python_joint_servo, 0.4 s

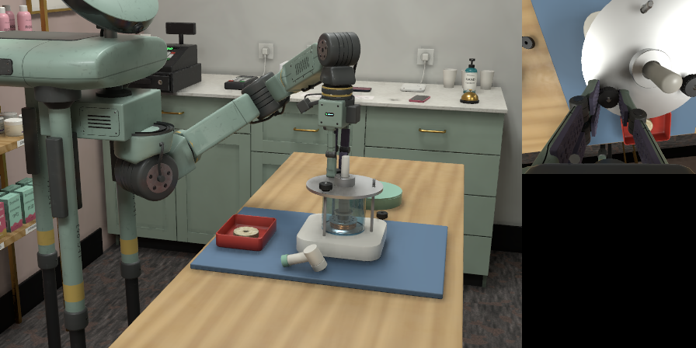R joints -56 111 62 100 63 111 135, 652 10 165, 0 0 -100, -17 -99 0, 23. Torso joints 602. Base. Camera 879 -1408 564, -25 93 -28, 96 26 0
arm.servo_j([-0.985, 1.933, 1.085, 1.750, 1.096, 1.946, 2.364])
arm.gripper.move(0.023)
torso.move(0.602)
base.move(0.000, 0.000, 0.000)

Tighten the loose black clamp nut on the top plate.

arm.servo_j([-0.987, 1.933, 1.083, 1.754, 1.103, 1.942, 2.364])
arm.gripper.move(0.034)
